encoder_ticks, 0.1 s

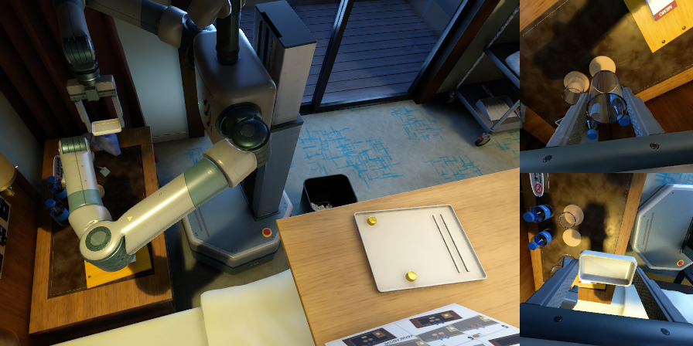R joints 104 42 -92 133 101 -76 6, 439 -114 886, 2 21 -98, -100 10 0, 89. L joints 80 22 -92 109 67 -80 59, 579 -1 717, 21 -12 -97, 50 87 0, 56. Torso joints 546. Base. Camera 330 747 1769, -28 -48 -83, -92 39 9
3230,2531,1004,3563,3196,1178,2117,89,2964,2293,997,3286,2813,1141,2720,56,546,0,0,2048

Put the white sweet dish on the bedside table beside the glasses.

3230,2531,1004,3563,3196,1179,2116,82,2902,2240,973,3181,2741,1181,2740,48,546,0,0,2048
